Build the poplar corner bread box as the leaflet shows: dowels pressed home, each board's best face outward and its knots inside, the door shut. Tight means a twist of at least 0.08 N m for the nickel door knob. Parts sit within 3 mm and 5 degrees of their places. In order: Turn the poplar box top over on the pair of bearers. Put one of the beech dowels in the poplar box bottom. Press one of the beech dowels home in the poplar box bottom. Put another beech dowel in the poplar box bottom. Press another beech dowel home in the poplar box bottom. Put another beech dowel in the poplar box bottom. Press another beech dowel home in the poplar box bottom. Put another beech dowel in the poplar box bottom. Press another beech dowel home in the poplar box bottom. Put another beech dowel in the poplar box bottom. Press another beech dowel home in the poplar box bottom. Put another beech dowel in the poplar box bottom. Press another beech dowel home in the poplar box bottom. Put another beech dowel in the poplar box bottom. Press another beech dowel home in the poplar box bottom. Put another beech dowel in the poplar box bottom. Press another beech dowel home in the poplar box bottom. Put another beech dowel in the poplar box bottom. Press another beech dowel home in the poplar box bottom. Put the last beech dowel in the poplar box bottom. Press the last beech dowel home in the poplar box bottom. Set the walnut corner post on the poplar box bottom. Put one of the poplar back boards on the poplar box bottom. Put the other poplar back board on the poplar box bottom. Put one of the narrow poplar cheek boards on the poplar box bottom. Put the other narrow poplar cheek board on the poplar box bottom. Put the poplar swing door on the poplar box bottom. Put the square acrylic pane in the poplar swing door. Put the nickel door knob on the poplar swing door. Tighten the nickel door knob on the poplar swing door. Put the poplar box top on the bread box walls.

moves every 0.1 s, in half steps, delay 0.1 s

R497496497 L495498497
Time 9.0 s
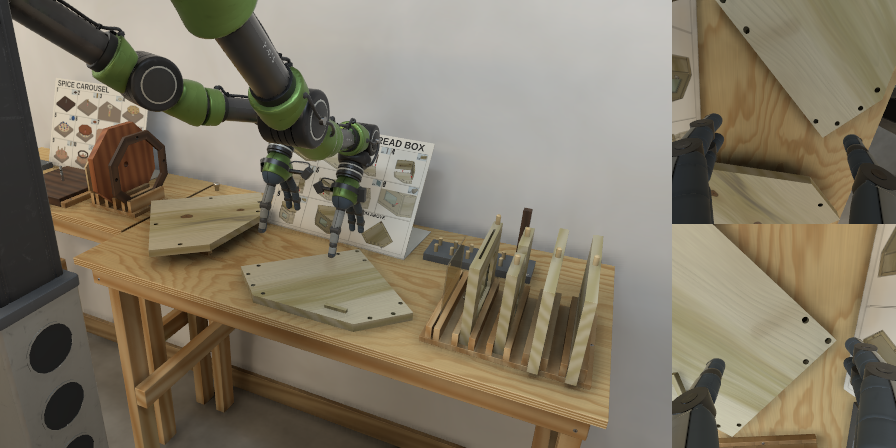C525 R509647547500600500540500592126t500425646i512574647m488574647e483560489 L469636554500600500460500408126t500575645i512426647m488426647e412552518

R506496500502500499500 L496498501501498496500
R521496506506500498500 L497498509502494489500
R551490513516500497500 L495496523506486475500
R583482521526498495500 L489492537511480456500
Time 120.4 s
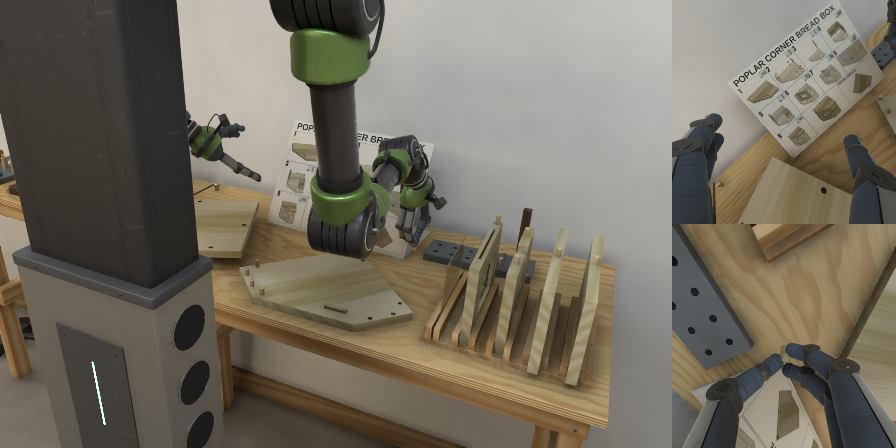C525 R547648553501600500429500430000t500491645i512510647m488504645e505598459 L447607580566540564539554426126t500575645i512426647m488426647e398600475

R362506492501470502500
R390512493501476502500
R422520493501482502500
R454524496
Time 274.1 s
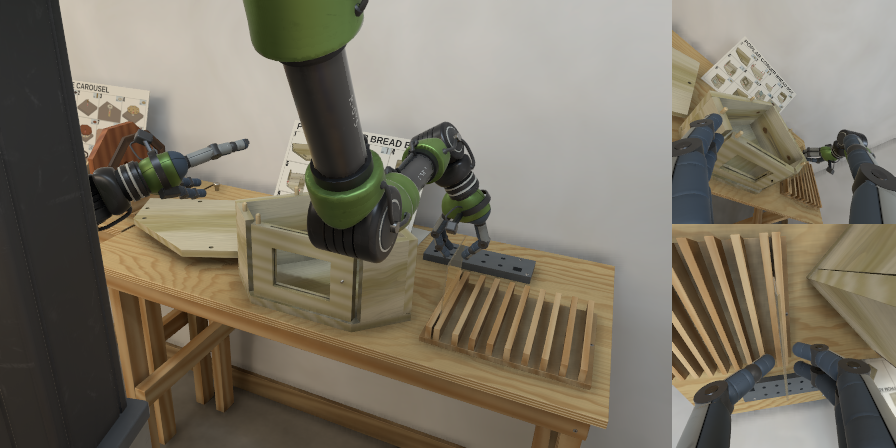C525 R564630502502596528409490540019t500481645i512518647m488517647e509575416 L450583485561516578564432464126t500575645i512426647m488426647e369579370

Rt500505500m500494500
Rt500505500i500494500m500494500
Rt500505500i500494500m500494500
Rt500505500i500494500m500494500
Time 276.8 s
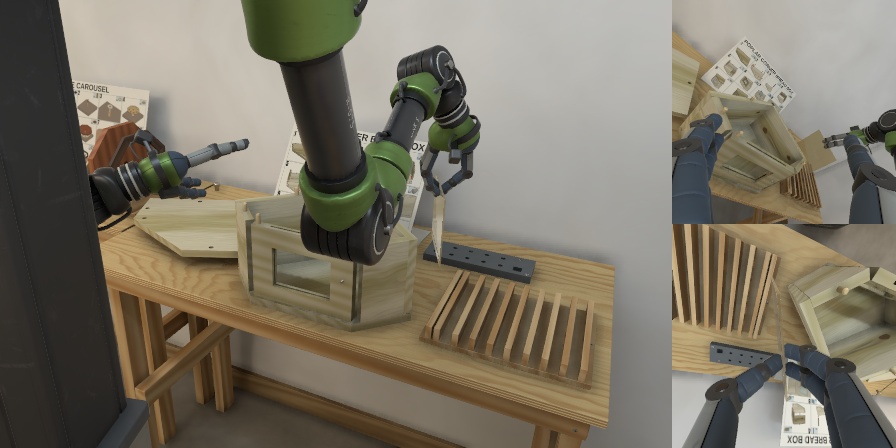C525 R551593502492596526400493496000t500492644i512506646m488506646e507576416 L450583485561516578564432464126t500575645i512426647m488426647e369579370

R386416494500430500500
R375436492499430503500
R367454492499430504500
R360468490497432505500
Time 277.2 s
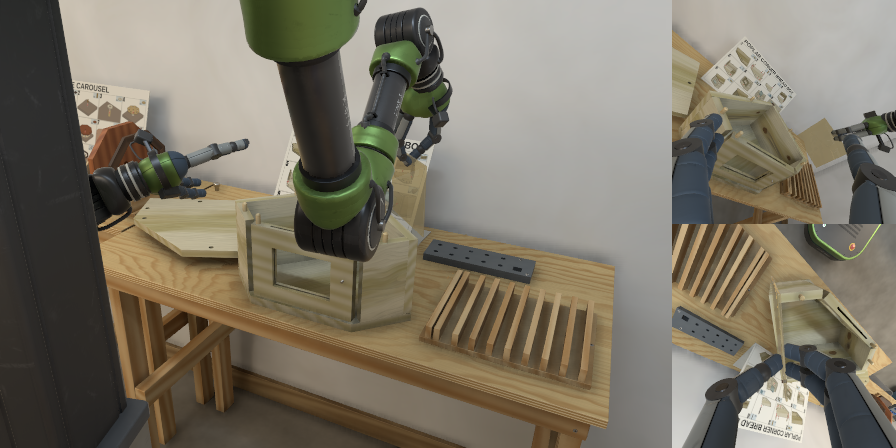C525 R534579502484596521409494460000t500492644i512506646m488506646e504576417 L450583485561516578564432464126t500575645i512426647m488426647e369579370

R355480490497432505500
R353486490499434503500
R355494490499434503500
R363498489499438503500
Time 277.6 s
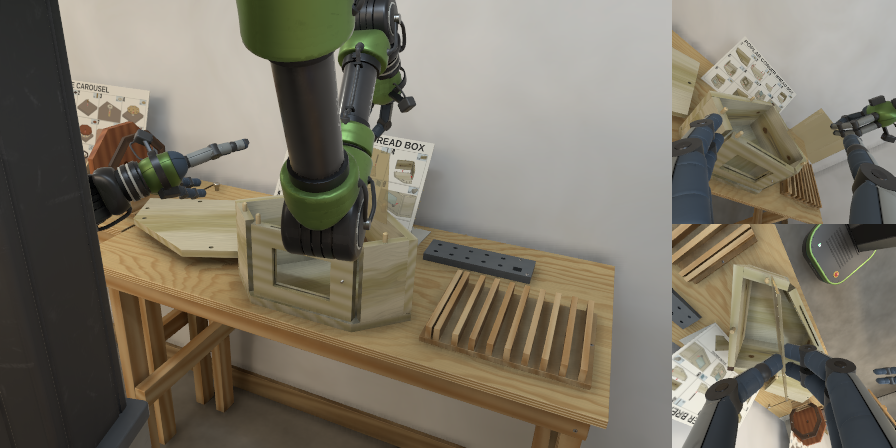C525 R511575501476596512430492429000t500492644i512506646m488506646e499576417 L450583485561516578564432464126t500575645i512426647m488426647e369579370

R379506490499444503500
R406514491501458502500
R434520493501470502500
R462522494
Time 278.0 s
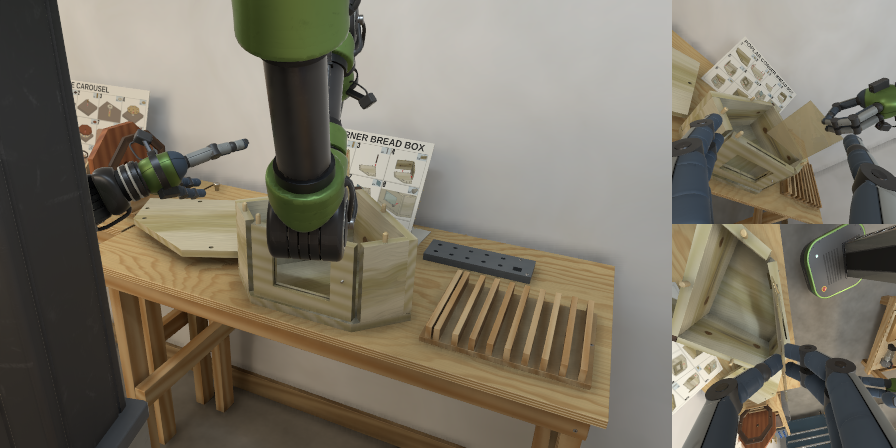C525 R492576500473596504455491411000t500492644i512506646m488506646e494577416 L450583485561516578564432464126t500575645i512426647m488426647e369579370

R482520496 L501498497
R492516496501496502500
hold
R499502498
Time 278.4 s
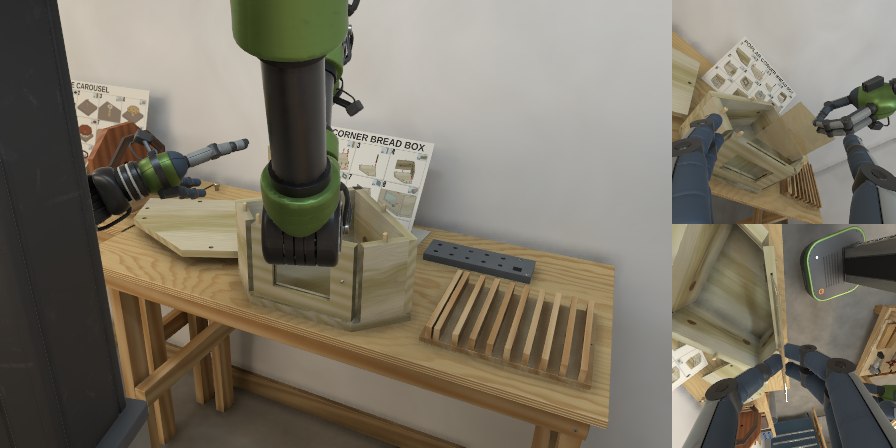C525 R487579499472596502461491408000t500492644i512506646m488506646e492578414 L450583485561516578564432464126t500575645i512426647m488426647e369579370

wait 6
R501498497
hold
hold
R501502497
R501504496
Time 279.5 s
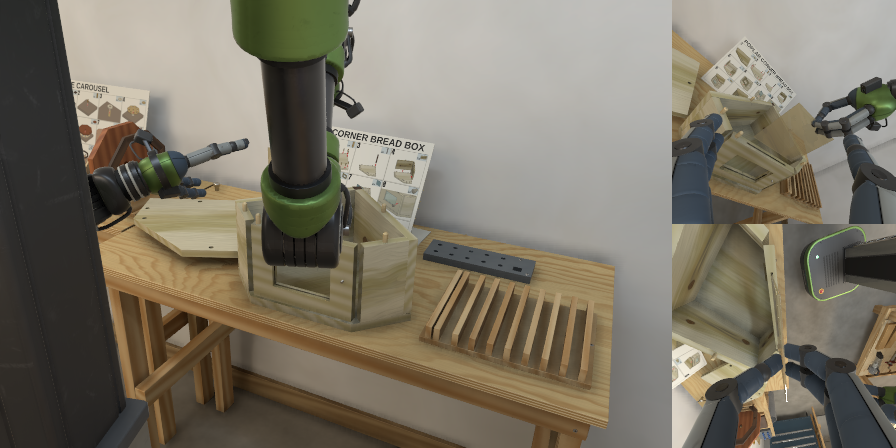C525 R487580499472596502462491408000t500492644i512506646m488506646e493578414 L450583485561516578564432464126t500575645i512426647m488426647e369579370

R501512496
R503516495
R503520495498500501500
R503520495
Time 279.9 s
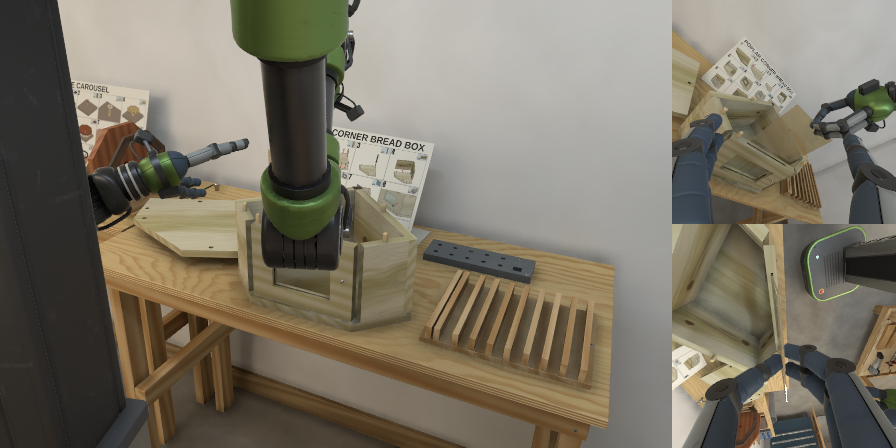C525 R487581499472596502462491408000t500492644i512506646m488506646e493578413 L450583485561516578564432464126t500575645i512426647m488426647e369579370

R501518496
R501516497500498500500
R499512498
R499510498
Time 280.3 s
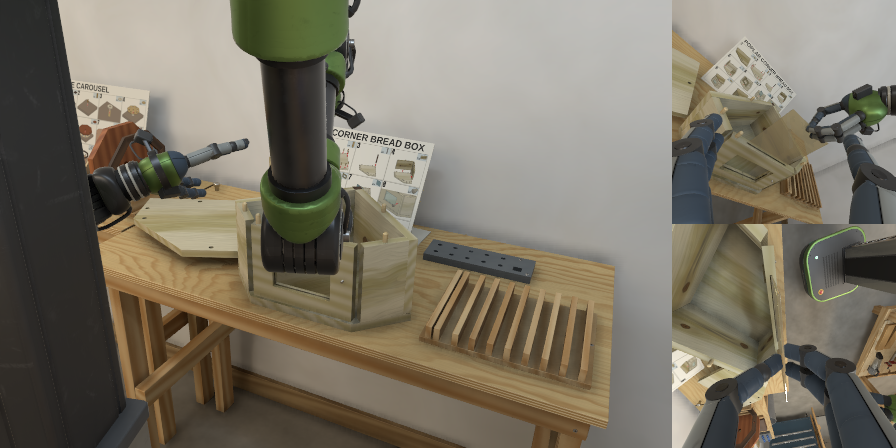C525 R487585499472596501462490408000t500492644i512506646m488506646e493579411 L450583485561516578564432464126t500575645i512426647m488426647e369579370

R499510498
R499512498
R501516497
R501518497t500513494m500487494
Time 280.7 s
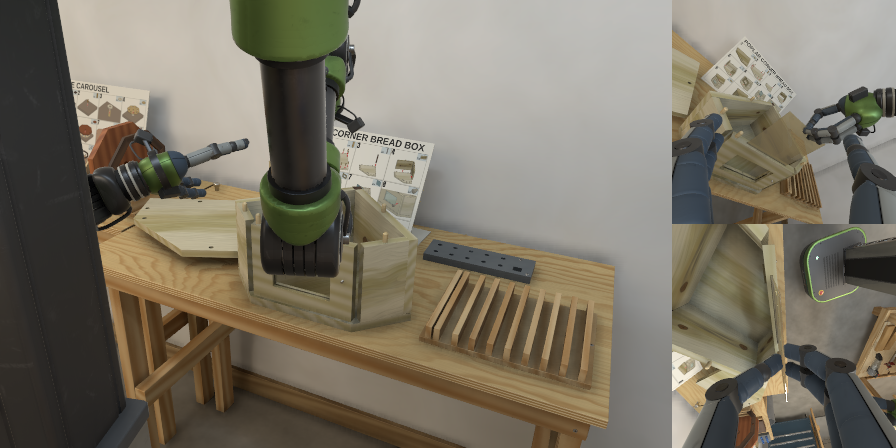C525 R487587499472596501463490408000t500492644i512506646m488506646e493579410 L450583485561516578564432464126t500575645i512426647m488426647e369579370

R501518496
R499514498
R499508498
hold
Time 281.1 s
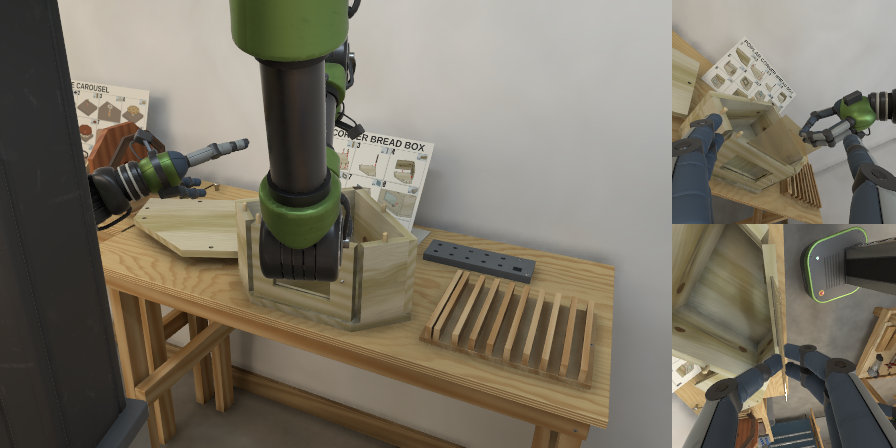C525 R487590499472596501463490408000t500492644i512506646m488506646e493580409 L450583485561516578564432464126t500575645i512426647m488426647e369579370

hold
hold
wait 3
R499506498
R499518498
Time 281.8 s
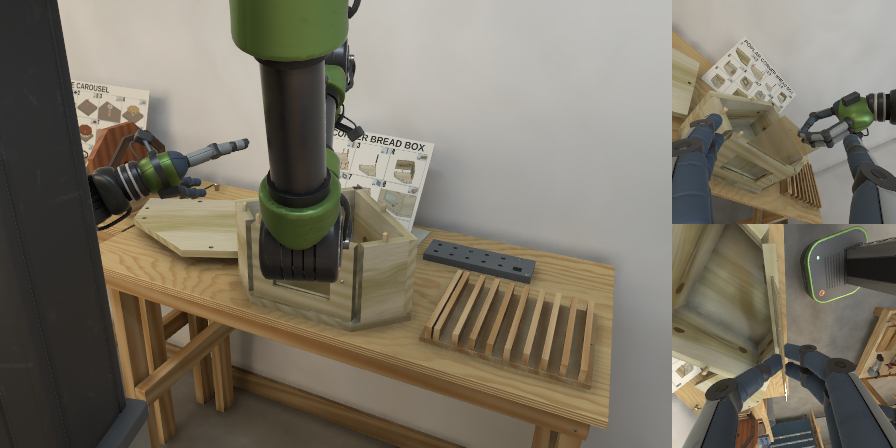C525 R487590499472596501463490408000t500492644i512506646m488506646e493580408 L450583485561516578564432464126t500575645i512426647m488426647e369579370

R499536498
R499554498
R499566496
R501574496
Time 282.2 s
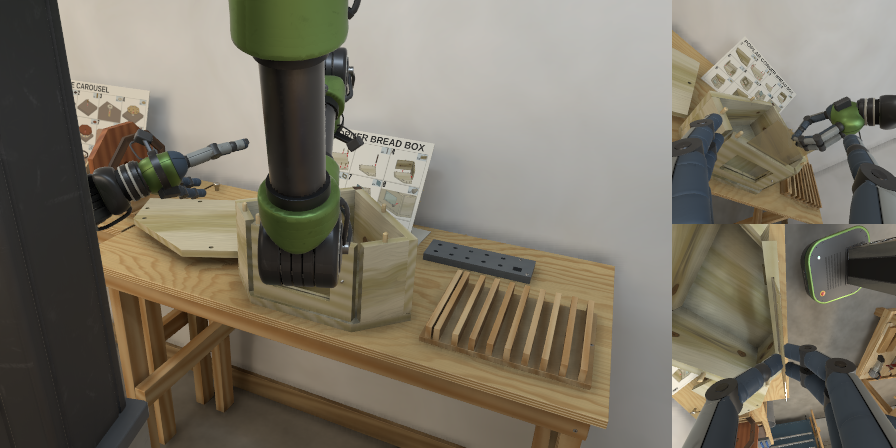C525 R487596499472596501463490408000t500492644i512506646m488506646e492581406 L450583485561516578564432464126t500575645i512426647m488426647e369579370

R501578497
R501578497
R499568498
R499558498
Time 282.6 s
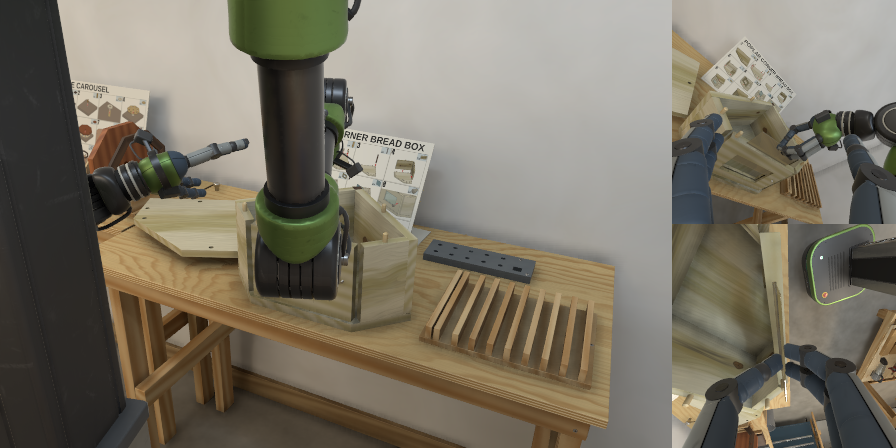C525 R487608499472596501463490408000t500492644i512506646m488506646e492582401 L450583485561516578564432464126t500575645i512426647m488426647e369579370

R499542496
R499528498t500510495i500492496m500490495
Rt500503499i500497499m500497499
Rt500499500i500501500m500501500
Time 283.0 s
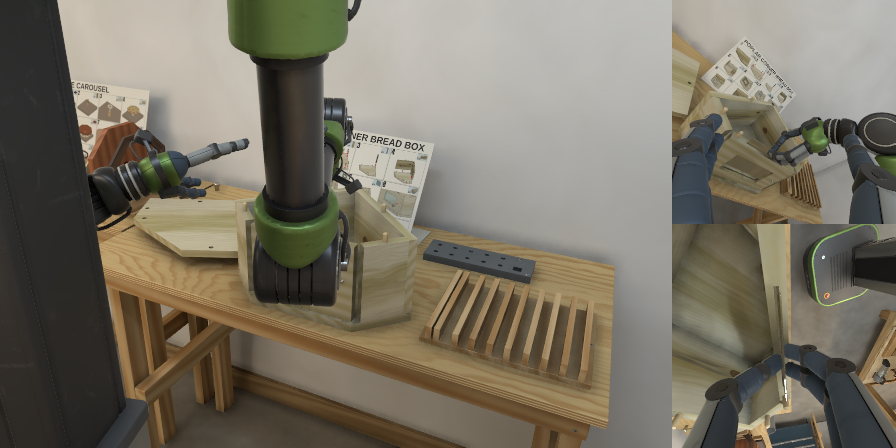C525 R487615499472596501463490408000t500491644i512507646m488506646e492582399 L450583485561516578564432464126t500575645i512426647m488426647e369579370

Rt500498500i500502500m500502500
Rt500497500i500503500m500503500
Rt500496500i500504500m500504500
Rt500493500i500508500m500509500
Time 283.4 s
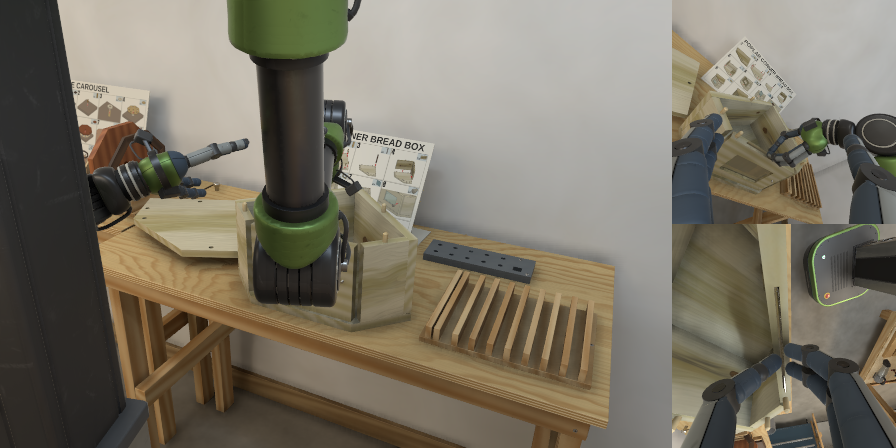C525 R487616499472596501463490408003t500488645i512509646m488509647e492582399 L450583485561516578564432464126t500575645i512426647m488426647e369579370

hold
hold
Rt500498501i500503500
hold
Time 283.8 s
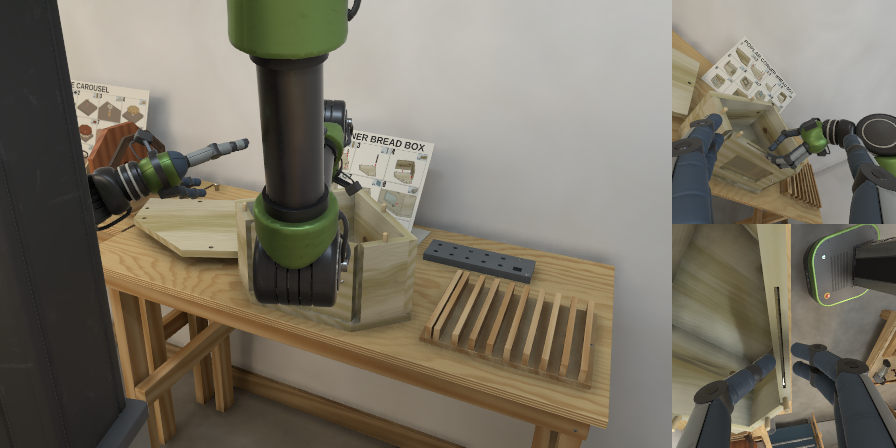C525 R487616499472596501463490408017t500482645i512517646m488517647e492582398 L450583485561516578564432464126t500575645i512426647m488426647e369579370

hold
R499490498 L495500485499502496500
R499478498 L490502465495506491500
R499458498501502502500 L480506433488510483500
R502442499499506504500 L472508404483516476500
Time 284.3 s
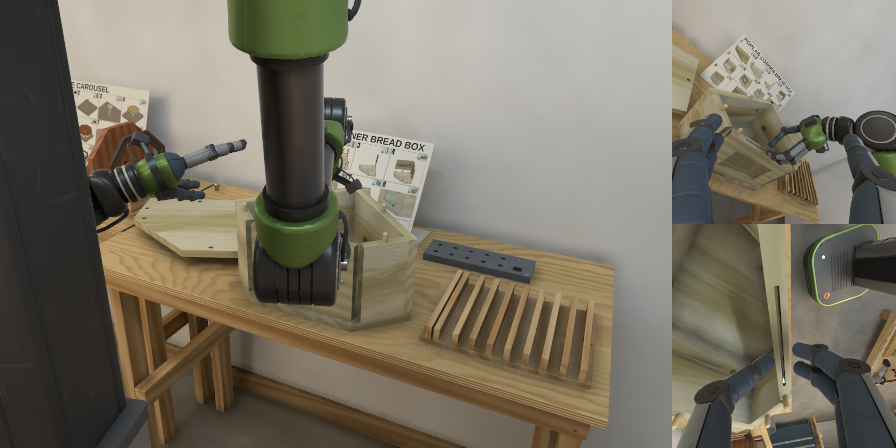C525 R487614499472596501463490408019t500481646i512517646m488517647e492582399 L449583483562516577561429464126t500575645i512426647m488426647e368578369

R506434504498518513500 L463510377477518470500
R510434509497530522500 L459510366476520466500
R516446518494548534500 L460510370477518468500
R523458524494564544500 L464508386478514473500
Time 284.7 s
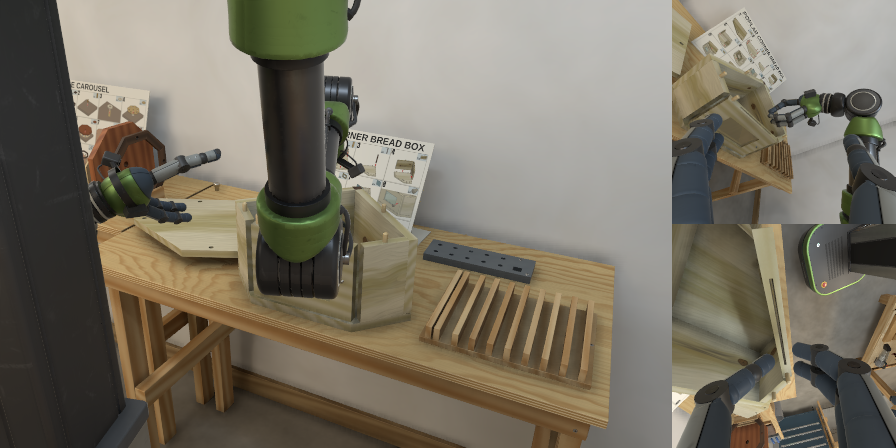C525 R488604500465594504454486412019t500481646i512517646m488517647e493582402 L444585464572514568546417469126t500575645i512426647m488426647e364572356

R527466531493576553500 L473504412483510480500
R528472533492582558500 L481502439489506487500
R529474535491584560500 L490500465493504492500
R529474535491586560500
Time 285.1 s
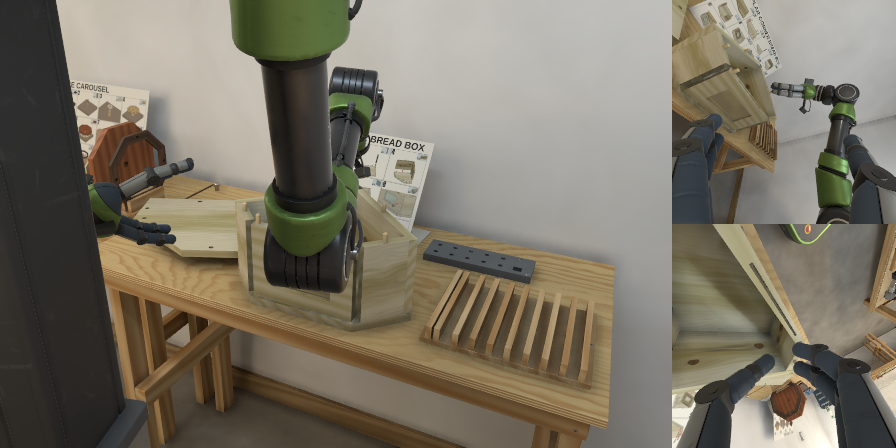C525 R491599505444581519430467437019t500481646i512517646m488517647e495581405 L439586451577512563535410474126t500575645i512426647m488426647e361565345

R529474535491586560500 L497500492
R527474535491586560500
R526474533491586560500
R526474533489586561500
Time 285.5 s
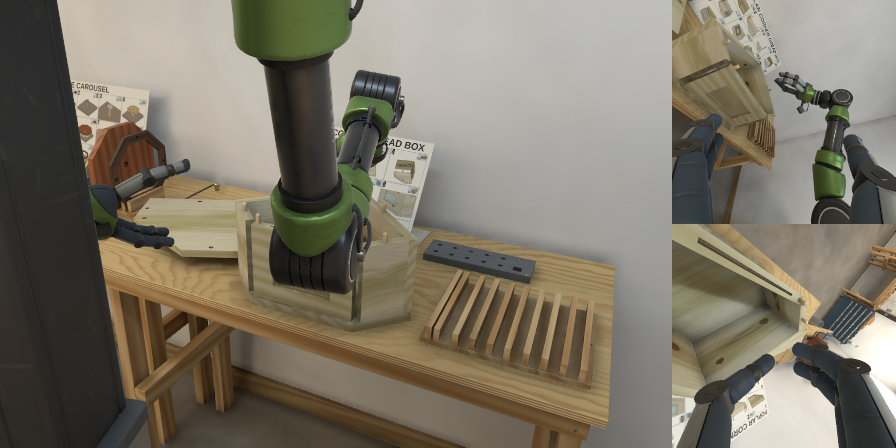C525 R495595511435562544425440474019t500481646i512517646m488517647e497581405 L439586450577512562534409475126t500575645i512426647m488426647e361564344

R524474534489586563500
R524474534489586563500
R524474534489586563500
R522474535489586563500
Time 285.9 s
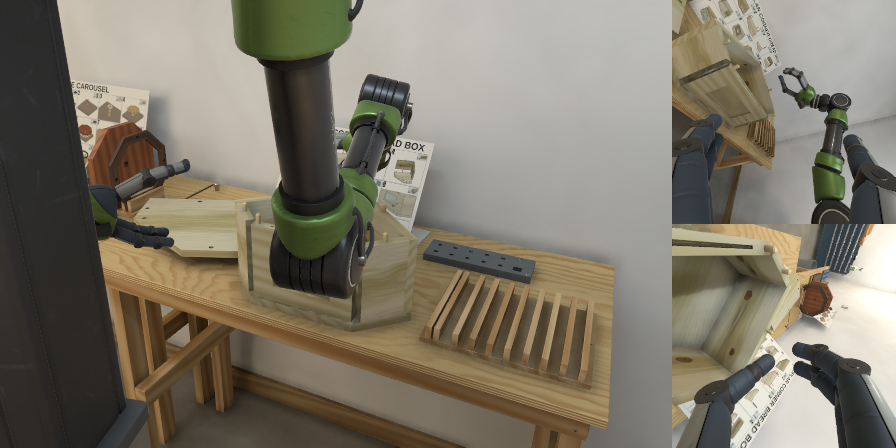C525 R500590518444544570445417509019t500481646i512517646m488517647e498581403 L439586450577512562534409475126t500575645i512426647m488426647e361564344

R522474535489586563500
R523472537489586563500
R523472537489584563500
R521472537489582563500
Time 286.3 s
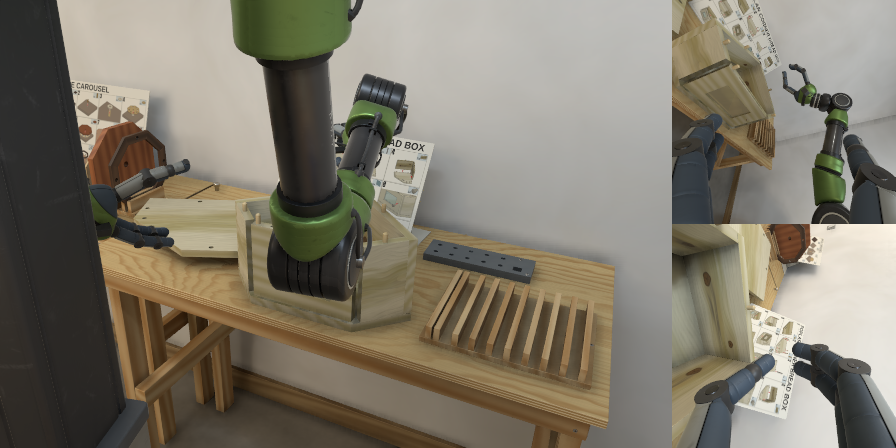C525 R504586524469533589486406530019t500481646i512517646m488517647e497581402 L439586450577512562534409475126t500575645i512426647m488426647e361564344

R520474533490576558500
R518476530490570552500
R514482523493554540500
R510486516495538529500
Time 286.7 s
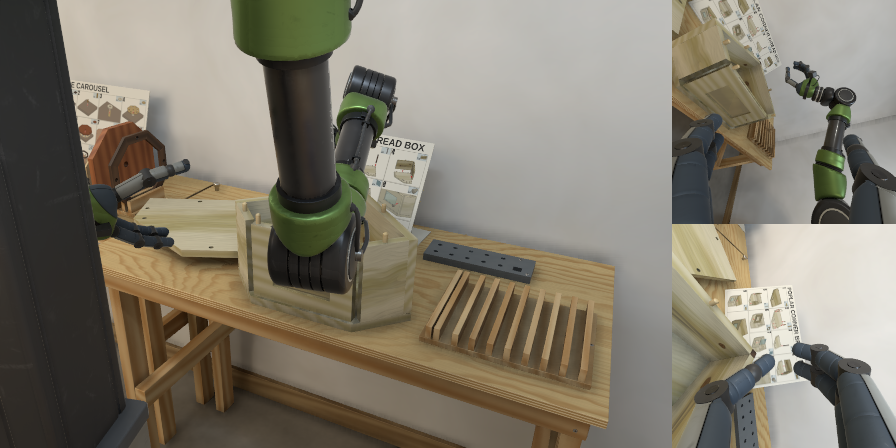C525 R508582530496533594528410533019t500481646i512517646m488517647e497581405 L439586450577512562534409475126t500575645i512426647m488426647e361564344

R504492507498522518500
hold
hold
hold
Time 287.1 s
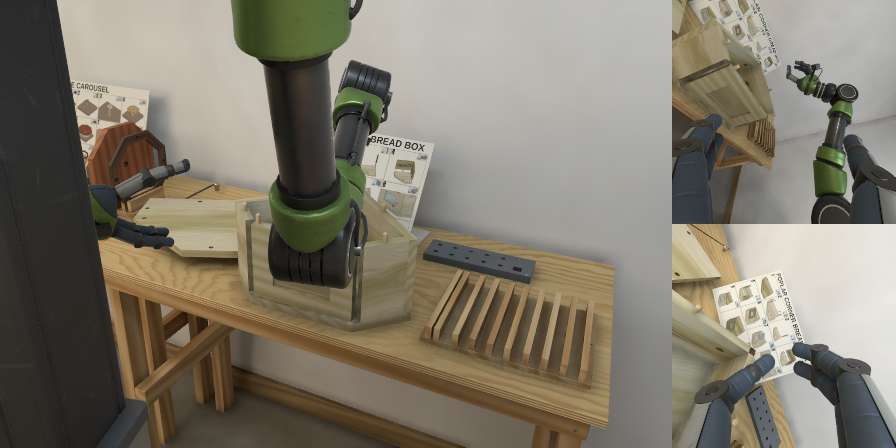C525 R509581532505535594541414530019t500481646i512517646m488517647e497580407 L439586450577512562534409475126t500575645i512426647m488426647e361564344

hold
hold
hold
R501498497
L501500497
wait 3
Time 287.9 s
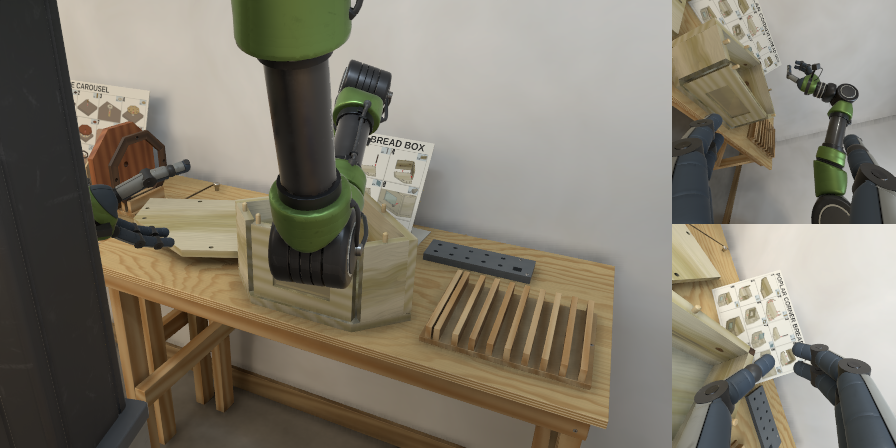C525 R509581532505534594541414529019t500481646i512517646m488517647e497580407 L439586450577512562534409475126t500575645i512426647m488426647e361564344

B501500500
B503503500
B506508500
B510514500
